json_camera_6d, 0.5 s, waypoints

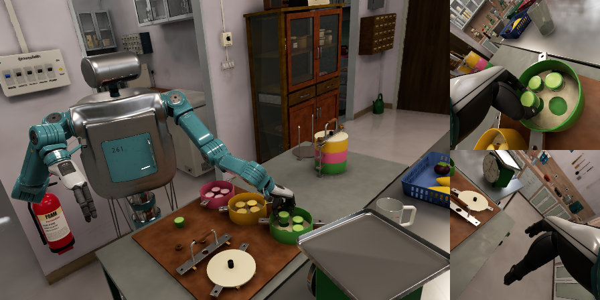R -390 158 815, 11 92 39, 65 23 -73, 96, tips 15 -12 123, 21 106 124, 4 106 125. L 216 236 1071, 11 92 38, -89 26 -37, 23, tips 16 -20 124, 15 -72 125, 7 -45 63. Base. Camera 714, -11 -92 -38
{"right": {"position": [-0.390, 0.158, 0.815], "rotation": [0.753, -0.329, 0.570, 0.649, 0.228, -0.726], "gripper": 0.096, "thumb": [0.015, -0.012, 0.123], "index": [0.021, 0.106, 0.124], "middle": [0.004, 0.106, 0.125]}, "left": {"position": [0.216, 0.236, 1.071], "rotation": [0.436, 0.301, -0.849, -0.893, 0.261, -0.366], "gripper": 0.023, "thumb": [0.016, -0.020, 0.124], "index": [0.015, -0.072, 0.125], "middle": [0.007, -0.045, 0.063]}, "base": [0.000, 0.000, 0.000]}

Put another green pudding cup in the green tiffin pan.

{"right": {"position": [-0.390, 0.158, 0.815], "rotation": [0.753, -0.329, 0.570, 0.649, 0.228, -0.726], "gripper": 0.096, "thumb": [0.015, -0.012, 0.123], "index": [0.021, 0.106, 0.124], "middle": [0.004, 0.106, 0.125]}, "left": {"position": [0.218, 0.254, 1.078], "rotation": [0.435, 0.298, -0.850, -0.894, 0.261, -0.365], "gripper": 0.008, "thumb": [0.016, -0.031, 0.122], "index": [0.016, -0.061, 0.123], "middle": [0.007, -0.045, 0.063]}, "base": [0.000, 0.000, 0.000]}
